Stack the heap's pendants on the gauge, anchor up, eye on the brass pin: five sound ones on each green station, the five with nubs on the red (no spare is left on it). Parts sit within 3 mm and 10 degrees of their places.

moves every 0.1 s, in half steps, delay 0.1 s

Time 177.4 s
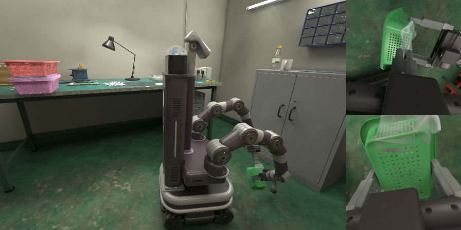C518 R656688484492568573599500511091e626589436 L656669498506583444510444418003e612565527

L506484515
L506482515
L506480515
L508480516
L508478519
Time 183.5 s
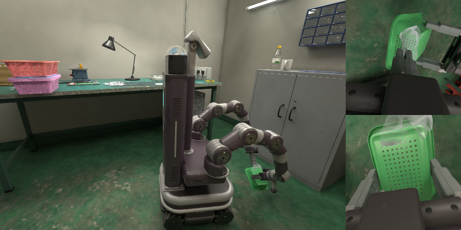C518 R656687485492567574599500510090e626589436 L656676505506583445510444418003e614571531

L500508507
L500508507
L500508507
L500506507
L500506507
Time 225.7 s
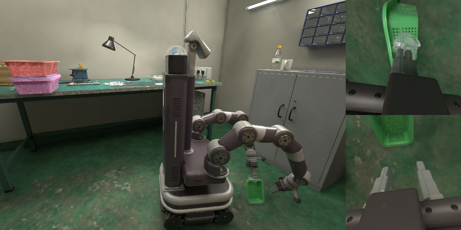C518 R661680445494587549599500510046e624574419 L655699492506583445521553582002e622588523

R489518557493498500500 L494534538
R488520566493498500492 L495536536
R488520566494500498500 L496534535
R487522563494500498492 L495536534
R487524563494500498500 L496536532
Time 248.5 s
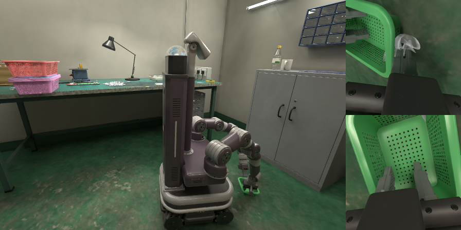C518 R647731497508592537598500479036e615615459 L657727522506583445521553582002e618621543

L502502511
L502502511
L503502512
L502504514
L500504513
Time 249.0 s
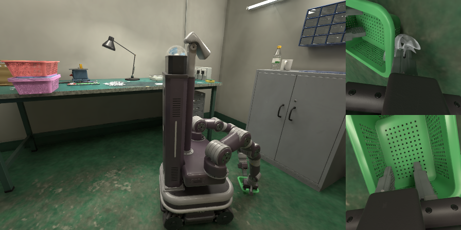C518 R647731497508592537598500479036e615615459 L657727525506583445521553582002e617622544

L501502508
L501502506
hold
hold
hold
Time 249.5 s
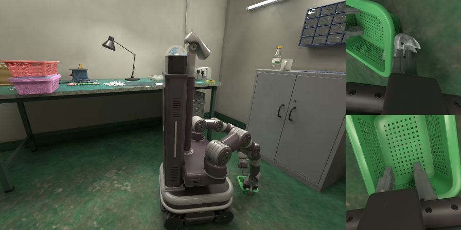C518 R647731497508592537598500479036e615615460 L658727526506583445521553582002e616623545

hold
hold
hold
hold
hold
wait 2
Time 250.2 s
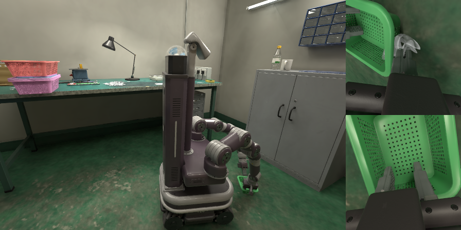C518 R647731497508592537598500479036e615615460 L658727527506583445521553582002e616623545

hold
hold
hold
hold
hold
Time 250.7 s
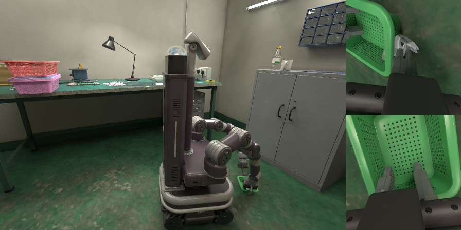C518 R647731497508592537598500479036e615615460 L658727527506583445521553582002e616623545

hold
hold
hold
hold
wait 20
L499500504
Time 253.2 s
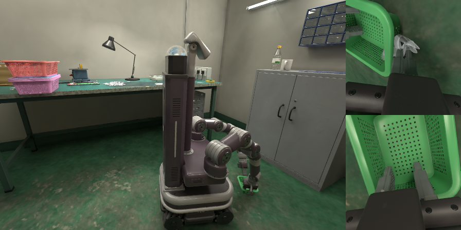C518 R647731497508592537598500479036e615615460 L658728527506583445521553582002e616623545

L501500508
L503500512
L502498514
L502498514
L504498515
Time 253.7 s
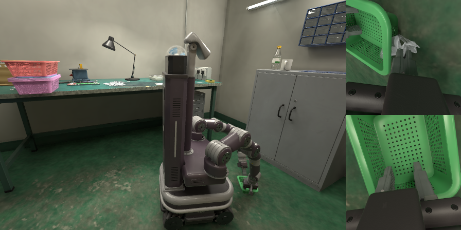C518 R647731497508592537598500479036e615615460 L658727528505583445520553582002e616624546

L505498516
L505498516
L505498516
L504496518
L506496519
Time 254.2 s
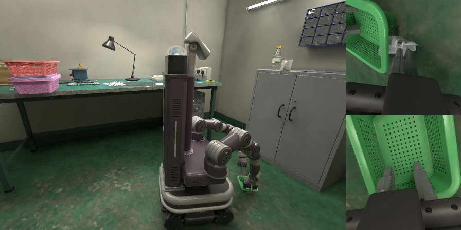C518 R647730498508592537598500479036e616615460 L658727530505583444520554582003e615625547

L507496520
L509496522
L507496523
L507496523
L509496524
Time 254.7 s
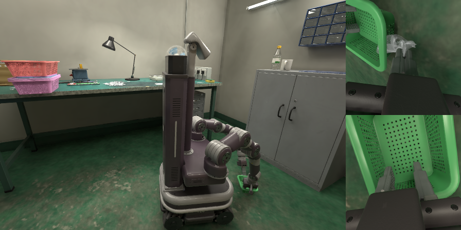C518 R647730498508592537598499480036e615615460 L658726532505582443520555581003e614626549

L508496526
L508494526
hold
hold
L510498520
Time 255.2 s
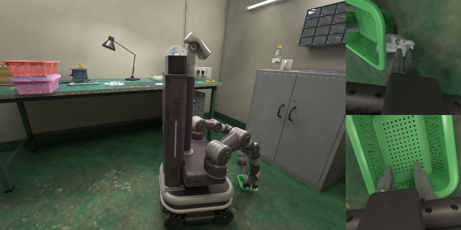C518 R647730499509592537598499480036e615615461 L658726534505582443520555581004e614627549

hold
hold
hold
hold
hold
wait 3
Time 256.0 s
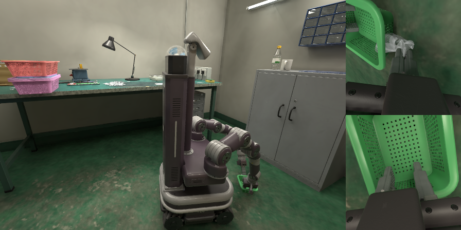C518 R648730499508592537598499480036e615615461 L659726534505582443520555581004e614627550

hold
hold
hold
hold
hold
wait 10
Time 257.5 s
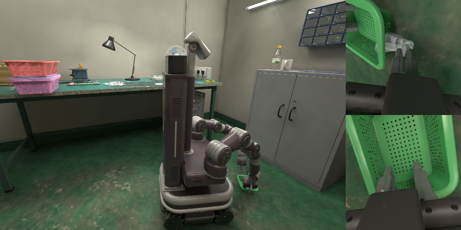C518 R648730499508592537598499480036e616615461 L659726534505582443520555581004e614627550

hold
hold
hold
hold
hold
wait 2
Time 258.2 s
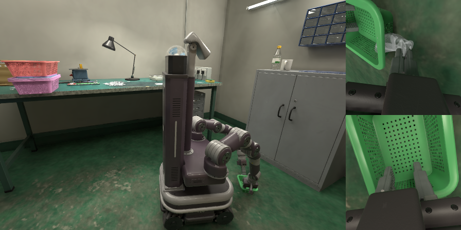C518 R648730499508592537598499480036e616615461 L659726534505582443520555581004e614627550

hold
hold
hold
hold
hold
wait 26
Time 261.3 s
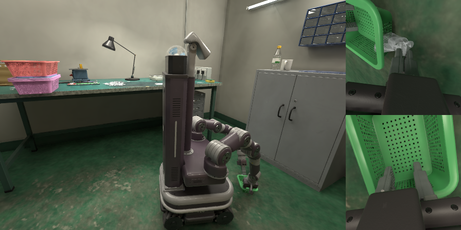C518 R648730499508592537598499480036e616615461 L659726534505582443520555581005e614627550

hold
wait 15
R494500491 L506498512
R497492498500500503500 L506498509
R501482516 L504496508
R506476532 L504496505
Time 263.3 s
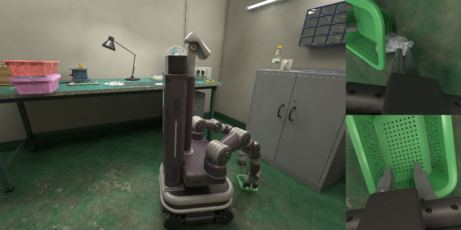C518 R648729500507593537598500480036e616614461 L659726534505583444520554582004e614627549

R511480546500502500500
R513490552 L498500499
R513496552
R511498546
R507498530
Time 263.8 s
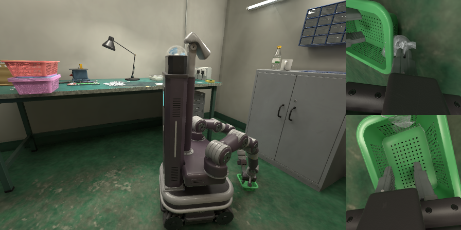C518 R650726512507593537598501480036e617613469 L659726535506584446521552583001e614625549

R506498519
hold
hold
hold
hold
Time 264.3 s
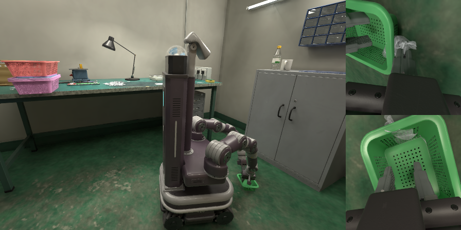C518 R651726516507593537598501480036e617614471 L659726535506584446521552583001e614625549

hold
hold
hold
hold
hold
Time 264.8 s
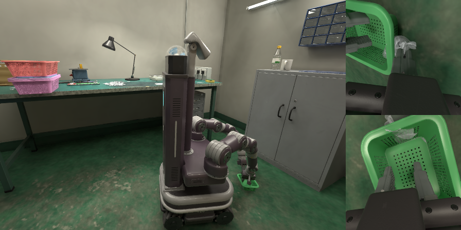C518 R651726516507593537598501480036e617614471 L659726535506584446521552583001e614625549

hold
hold
hold
hold
hold
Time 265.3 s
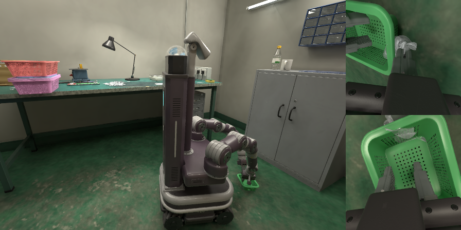C518 R651726516507593537598501480036e617615471 L659726535506584446521552583001e614625549

hold
hold
hold
hold
hold
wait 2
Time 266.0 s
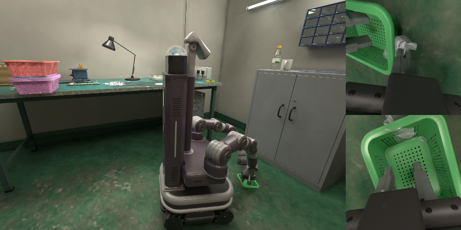C518 R651726516507593537598501480036e617615471 L659726535506584446521552583001e614625549

hold
hold
hold
hold
hold
hold
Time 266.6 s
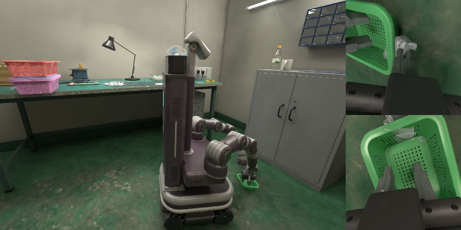C518 R651726516507593537598501480036e617615471 L659726535506584446521552583001e614625549

hold
hold
hold
hold
hold
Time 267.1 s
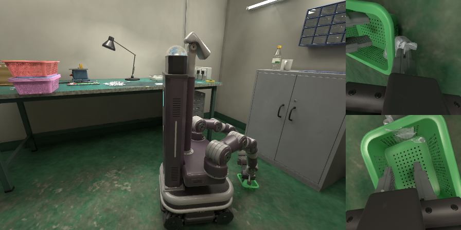C518 R651726516507593537598501480036e617615471 L659726535506584446521552583001e614625549

hold
hold
hold
hold
hold
R501502506500494500500
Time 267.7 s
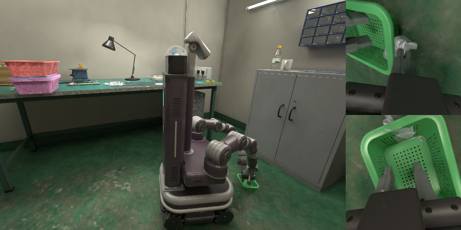C518 R651726516507593537598501480036e617615471 L659726535506584446521552583001e614625549

R503508510501488498500
R504514511501484498500
R506516509500486500500
R502516504500492500500
R502512501
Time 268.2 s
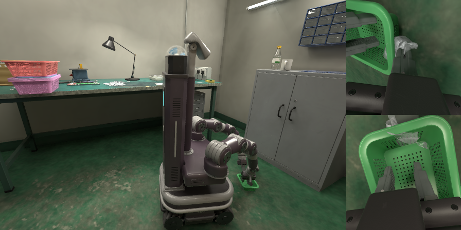C518 R652729518504593538599500490036e617620471 L659726535506584446521552583001e614625549

R502510501
R498510499
R498508499
R498510499
hold
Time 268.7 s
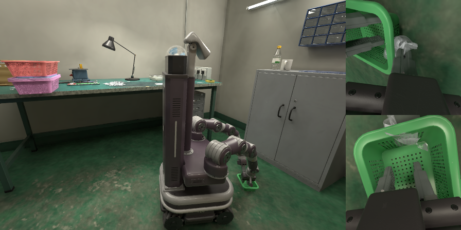C518 R652731518504592538600500491036e616623471 L659726535506584446521552583001e614625549

R498510499
L498500499
hold
hold
hold
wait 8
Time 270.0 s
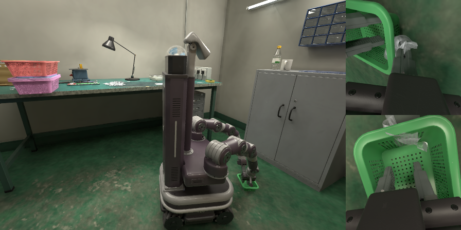C518 R652731518504592538600500491036e616623471 L659726535506584446521552583001e615625549

hold
hold
hold
hold
hold
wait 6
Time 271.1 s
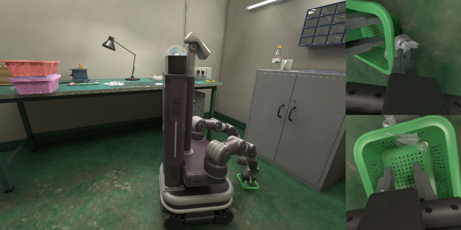C518 R652731518504592538600500491036e616623471 L659726535506584446521552583001e615625549

hold
hold
hold
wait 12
R497514498 L498498499
R497516498 L499494502
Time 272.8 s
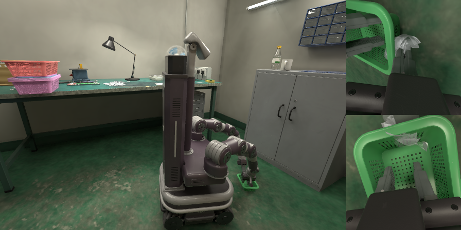C518 R652731518504592538600500491036e616623471 L659726535506584446521552583001e615625549

L500490503
R497518498 L502484504
L504480505
L504476505
L502476507
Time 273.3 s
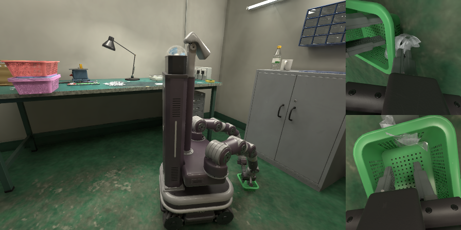C518 R652731518504592538600500491036e616623471 L659724535506584446520552583001e615623549

L504474508
L504472508
L504470508
L506470509
L504474508
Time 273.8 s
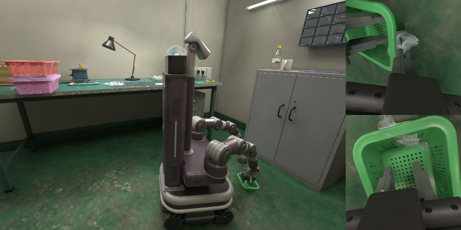C518 R653731519504592538600500491036e616623471 L659721536506584446520552583001e616619550

L506472509
L504470511
L504470511
L504470511
L504472511
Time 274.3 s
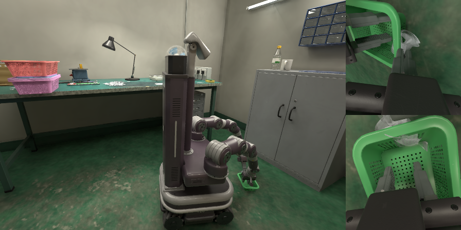C518 R653730519504592539600500491036e616623471 L659718536506584446520552583001e616615551

L504474511
L506474512
hold
hold
hold
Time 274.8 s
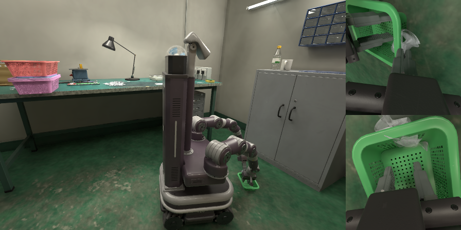C518 R653730519503592539600500492036e617622471 L659716536506584446520552583001e616614551

hold
hold
R490530490497502500500
hold
hold
hold
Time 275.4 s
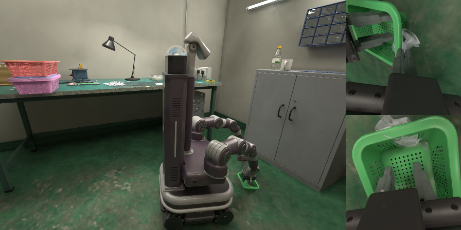C518 R653730519504592539600500492036e617623471 L659716536506584446520552583001e616614551

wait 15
R490530487
hold
hold
hold
hold
hold
hold
hold
hold
hold
hold
hold
hold
hold
hold
